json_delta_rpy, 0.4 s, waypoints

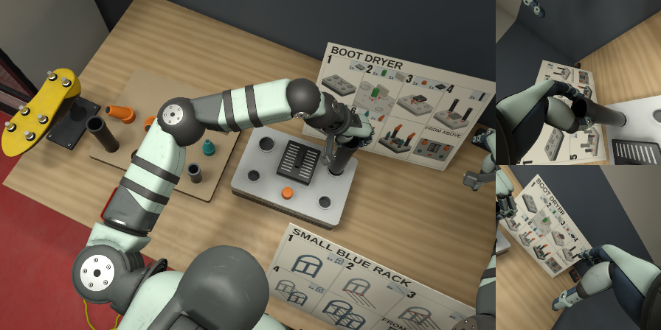R 563 -319 374, 0 0 -100, 98 22 0, 81, tips 13 -10 103, 18 89 104, 3 90 105, -11 90 102. L 553 -88 252, 1 -1 -100, -62 79 -1, 38, tips 13 -17 104, 20 -66 105, 5 -68 105, -9 -36 47. Base. Camera 106 -39 1124, 32 15 -94, 44 -90 1

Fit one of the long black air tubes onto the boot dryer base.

{"right": {"position": {"x": -0.2, "y": -0.3, "z": -0.1}}, "left": {"position": {"x": 0.1, "y": -1.2, "z": -4.7}, "rotation": {"roll": 0.3, "pitch": -0.4, "yaw": 0.0}, "grip": 0.28, "thumb": {"thumb_x": 1.5, "thumb_y": -19.0, "thumb_z": -5.0}, "index": {"index_x": -1.0, "index_y": 8.5, "index_z": -1.1}, "middle": {"middle_x": 0.0, "middle_y": 10.6, "middle_z": -2.1}, "ring": {"ring_x": 0.0, "ring_y": 0.0, "ring_z": -0.1}}, "base": {"forward": -0.1, "left": 0.1, "turn_left": 0.0}}
